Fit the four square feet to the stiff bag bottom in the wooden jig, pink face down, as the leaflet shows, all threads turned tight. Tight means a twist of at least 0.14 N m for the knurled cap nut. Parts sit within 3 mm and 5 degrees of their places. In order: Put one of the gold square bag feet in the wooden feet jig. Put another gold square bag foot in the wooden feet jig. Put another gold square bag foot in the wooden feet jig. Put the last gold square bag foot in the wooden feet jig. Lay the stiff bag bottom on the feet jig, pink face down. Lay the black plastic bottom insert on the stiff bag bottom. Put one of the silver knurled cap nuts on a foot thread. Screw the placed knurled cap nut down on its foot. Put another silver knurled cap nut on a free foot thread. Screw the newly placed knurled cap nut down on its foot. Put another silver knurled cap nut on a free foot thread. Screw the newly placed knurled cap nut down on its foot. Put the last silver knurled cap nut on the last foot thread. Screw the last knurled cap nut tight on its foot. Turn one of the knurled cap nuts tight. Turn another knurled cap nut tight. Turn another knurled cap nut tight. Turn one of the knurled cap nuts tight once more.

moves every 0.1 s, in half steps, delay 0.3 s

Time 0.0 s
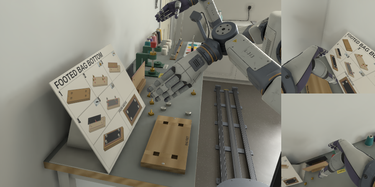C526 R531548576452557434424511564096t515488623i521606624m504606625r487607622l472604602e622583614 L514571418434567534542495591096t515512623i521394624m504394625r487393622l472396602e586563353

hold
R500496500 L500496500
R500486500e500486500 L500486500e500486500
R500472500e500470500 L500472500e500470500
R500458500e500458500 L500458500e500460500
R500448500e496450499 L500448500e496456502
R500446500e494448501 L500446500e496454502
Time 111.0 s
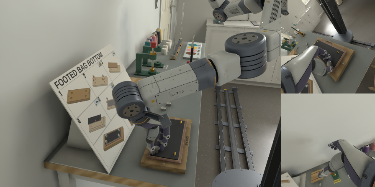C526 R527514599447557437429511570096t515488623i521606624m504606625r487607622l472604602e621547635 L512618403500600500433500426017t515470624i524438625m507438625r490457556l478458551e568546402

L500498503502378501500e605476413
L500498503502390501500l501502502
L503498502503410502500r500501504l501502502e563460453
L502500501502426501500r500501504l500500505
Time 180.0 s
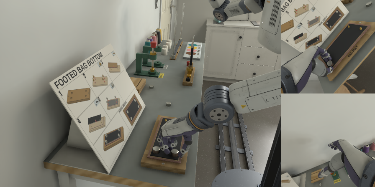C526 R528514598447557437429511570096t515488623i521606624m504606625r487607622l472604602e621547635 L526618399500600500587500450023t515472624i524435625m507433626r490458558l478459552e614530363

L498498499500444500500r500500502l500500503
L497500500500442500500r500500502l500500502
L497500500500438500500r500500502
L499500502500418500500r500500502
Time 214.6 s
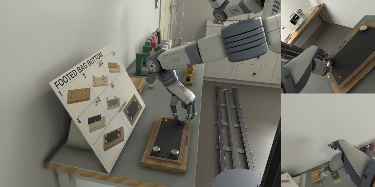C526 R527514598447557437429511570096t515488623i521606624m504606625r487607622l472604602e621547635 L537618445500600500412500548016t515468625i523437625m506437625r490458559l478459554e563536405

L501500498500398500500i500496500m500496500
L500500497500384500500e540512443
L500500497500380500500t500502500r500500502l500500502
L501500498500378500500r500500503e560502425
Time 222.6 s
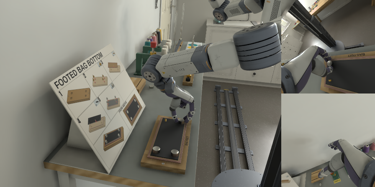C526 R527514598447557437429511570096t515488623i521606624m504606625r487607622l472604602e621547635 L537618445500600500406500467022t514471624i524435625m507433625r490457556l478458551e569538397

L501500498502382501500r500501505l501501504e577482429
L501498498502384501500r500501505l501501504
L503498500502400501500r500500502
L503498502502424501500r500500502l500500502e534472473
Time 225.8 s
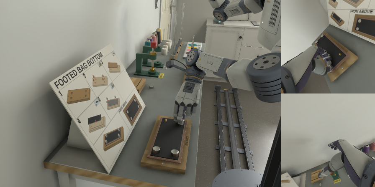C526 R527514598447557437429511570096t515488623i521606624m504606625r487607622l472604602e621547635 L537618445500600500544500590017t515469625i524437625m507436626r490460566l479461559e580556393

L501500498500618500500t500486495i499506498m500507497r500500497
L501500498503618500500t500485495i499507498m500508497r500500497l501500498e566438433
L501498498503616500500i499507498m500509497l500500498
L500498500502602501500t499485495r500500497l500500498
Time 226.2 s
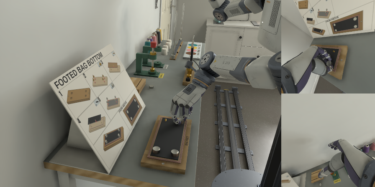C526 R528514598447557437429511570096t515488623i521606624m504606625r487607622l472604602e621547635 L537618445501600499592500540015t516467624i523437625m506437625r490460563l479461557e587549382

L500500500502588501500r500500497l500500498
L500500500503576500500t499486495m500508497l500499498e505462491
L500498500503566500500t499491497i500504499m500505498r500499497l500499498
L497498500500554500500t499492498i500503499l500499498e478456505
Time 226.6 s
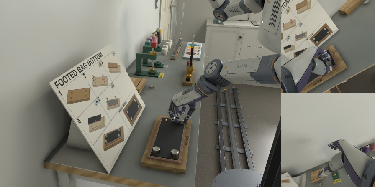C526 R528514598447557437429511570096t515488623i521606624m504606625r487607622l472604602e621547635 L537619445500600499596499471014t516466624i523438625m506437625r490460560l479461555e598537371

L499500502500548500500
L499498502500546500500t499490497r499499499l500499499
L498498499500544500500e481486511
L498500499500548500500t498491497m501504498r500498499l500499499e493514505
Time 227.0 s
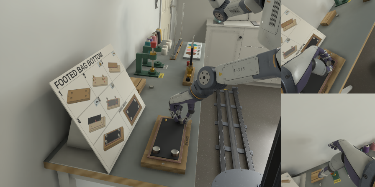C526 R528514598447557438429511570096t515488623i521606624m504606625r487607622l472604602e621547635 L537618445500600499569499427014t515468624i524438625m506438625r490459557l478460552e597530370

L499500502500556500500t498489497m501505498e499540504
L500500503500560500500t499488496i499504499e501550506
L500498503501562498500t499486496i499505499m500506498
L500500503501578498500r499500500
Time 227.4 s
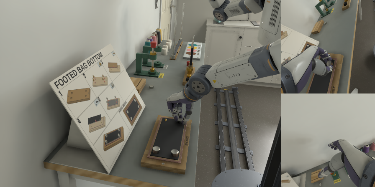C526 R528514598447557437429511570096t515488623i521606624m504606625r487607622l472604602e621547635 L537619444500600499541499409015t515467624i524438624m506438625r490458556l478458551e594526372

L499498502500600500500t499487496
L500498503500614500500t499488497i499504499
L500500503500620500500t499489497m499505498
L500500503498620499500t498490497i499503499e425510575
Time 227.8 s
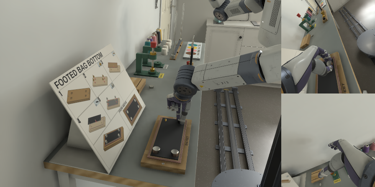C526 R528514598447557438429511570096t515488623i521606624m504606625r487607622l472604602e621547635 L537619444500600500491500400014t515467624i524439625m507438625r490457556l478458551e591535375

L500498503498620499500t498491497m500504498
L500498503498620499500t498492497i499502499e436496577
L500500503498620499500t498493498m500503499e444486573
L500498503497620500500t498492497
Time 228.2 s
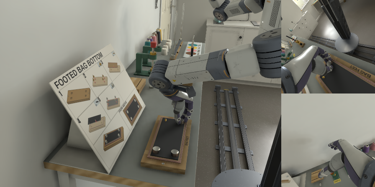C526 R527514598447557438429510570096t515488623i521606624m504606625r487607622l472604602e621547635 L537618444499600501419499441014t515467624i524438625m506438625r490457556l478458551e577539387

L500498503497618500500t498489497i500505499m500505499e466484552
L502498501496586499500t499488496m500506497
L502498501496542499500i499506498
Li499507498
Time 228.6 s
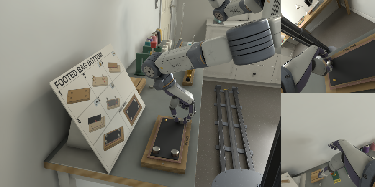C526 R527514598447557438429511570096t515488623i521606624m504606625r487607622l472604602e621547635 L537618445499600502402499521015t515467624i523437625m506437625r490457556l478458551e566537401

Lt498490497i499506498m500505498
L500498500500500500500t498492498i499504499m500504499
Lt499492498
hold
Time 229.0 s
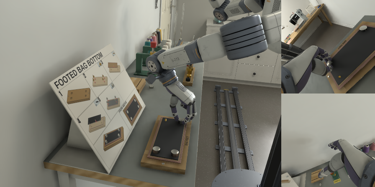C526 R527514598447557438429511570096t515488623i521606624m504606625r487607622l472604602e621547635 L537618445500600500412500548014t515467624i524438625m506438625r490457556l478458551e563535406

L502500501500498500500t500495498i500503499m500503499
L502500501500496500500t500499500i500501500m500501500
L502500501500480500500t500502500i500499500m500499500
L500500500500438500500t500503500i500496500m500496500
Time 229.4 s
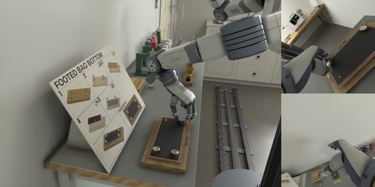C526 R527514598447557437429511570096t515488623i521606624m504606625r487607622l472604602e621547635 L537618445500600500412500548015t514467624i524438625m506437625r490457556l478458551e563535406

L501500498500400500500e523510462
L500500497500382500500t500502500
L500500497500380500500t500502500i499500500r500501502l500501501
L502500497502380501500i500500501r500502504l500501504e557502425
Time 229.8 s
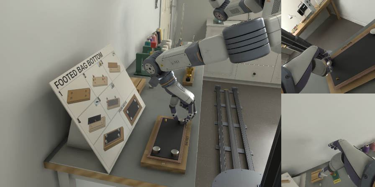C526 R528514598447557437429511570096t515488623i521606624m504606625r487607622l472604602e621547635 L537618445500600500404500529019t514470624i524436625m506436626r490457556l478458551e564537404

L503500500502380501500t501502500r500501503l500501503
L503500500500380500500r500501507l501501506e571490424
L501500498500380500500l501500503
L501500498502382501500l500500503
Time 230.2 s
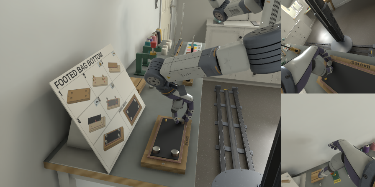C526 R527514598447557437429511570096t515488623i521606624m504606625r487607622l472604602e621547635 L537618444500600500421499439023t514472624i524434625m506433626r490459558l478459553e573538391

L503500500502390501500r500500502l500500502e566474445
L502498501502410501500r500500502
L500498503500434503500i500499500e527474478
L502500501500446503500
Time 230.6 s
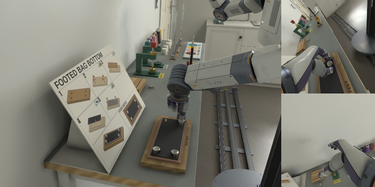C526 R527514598447557437429511570096t515488623i521606624m504606625r487607622l472604602e621547635 L537619444500600499484499401025t515473624i524434626m506433626r490459564l478460557e588536377

L502500501500448500500l501501501
L502500501500448500500e504478495
L502500501500450500500
L502500501503454500500
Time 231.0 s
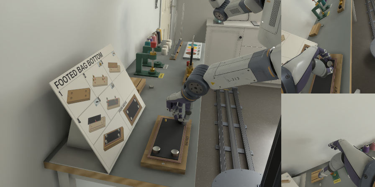C526 R527514598447557437429511570096t515488623i521606624m504606625r487607622l472604602e621547635 L537618444499600499541499409025t515473624i524433626m506433626r490459566l478460559e595531372

L500500500500454500500
L498500499500452500500
L498500499500444500500
L499500502500430500500
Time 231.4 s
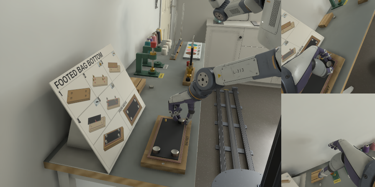C526 R528514598447557437429511570096t515488623i521606624m504606625r487607622l472604602e621547635 L537618445500600500570500428025t515473624i524433626m506433626r490459566l479461559e597529370

L498500503499420502500e487536513
L498500503499406502500
L497500500500392500500e450548544
L499500502500382500500
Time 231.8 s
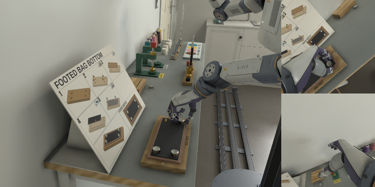C526 R528514598447557437429511570096t515488623i521606624m504606625r487607622l472604602e621547635 L537618445501600500594499465025t515473624i524433626m506433626r490459566l479461559e599536370

L497500500499378502500e429556574
L499502502498378499500
L499500502498380499500
L503500502497410498500
